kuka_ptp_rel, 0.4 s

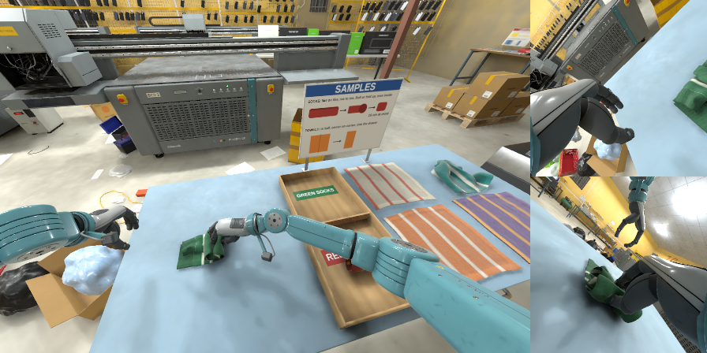R joints 53 11 -77 76 98 -26 -56, 432 150 846, 5 49 -87, 8 87 49, 8, tips 15 35 123, 21 57 127, 6 58 127. L joints -8 84 -3 135 39 -64 68, 398 372 940, 0 0 -100, -98 -22 0, 45, tips 15 -17 124, 21 -76 125, 4 -77 125. Torso joints 321. Base. Head 0 42. Camera 146 0 1384, 74 0 -67, 0 -100 0

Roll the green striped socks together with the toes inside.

R: PTP_REL {A1 2.99, A2 2.24, A3 0.28, A4 1.65, A5 1.32, A6 -6.38, A7 -0.15}
R: GRIP(0.6)
R: SET_thumb({thumb_x 0.4, thumb_y 1.2, thumb_z -0.3})
R: SET_middle({middle_x -0.2, middle_y -1.1, middle_z -0.4})
L: PTP_REL {A1 -0.47, A2 0.22, A3 0.34, A4 0.04, A5 -0.04, A6 0.18, A7 0.21}
L: GRIP(44.9)
